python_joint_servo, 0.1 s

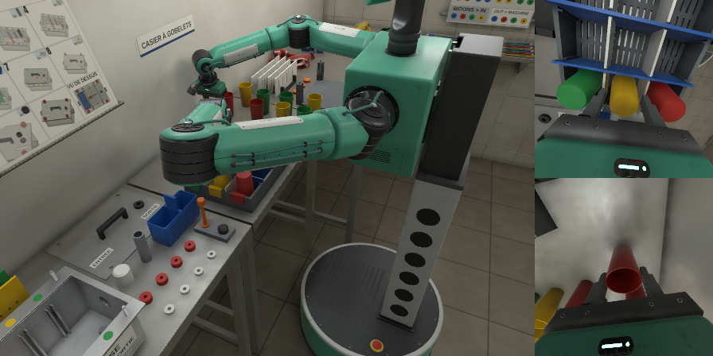R joints 95 9 -105 59 -87 89 -44, 732 -76 939, 1 -22 -98, 100 5 0, 58. L joints 110 58 -120 123 -87 74 -25, 473 275 938, -1 0 -100, -100 -5 1, 64. Torso joints 619. Base. Camera -105 993 1618, 40 -68 -61, -88 -48 -4
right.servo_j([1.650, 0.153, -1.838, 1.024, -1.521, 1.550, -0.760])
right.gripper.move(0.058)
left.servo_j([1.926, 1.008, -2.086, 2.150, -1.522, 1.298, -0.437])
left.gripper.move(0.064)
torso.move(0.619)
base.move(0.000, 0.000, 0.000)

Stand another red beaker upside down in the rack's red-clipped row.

right.servo_j([1.651, 0.155, -1.834, 1.023, -1.517, 1.551, -0.763])
right.gripper.move(0.048)
left.servo_j([1.929, 1.008, -2.084, 2.150, -1.518, 1.301, -0.438])
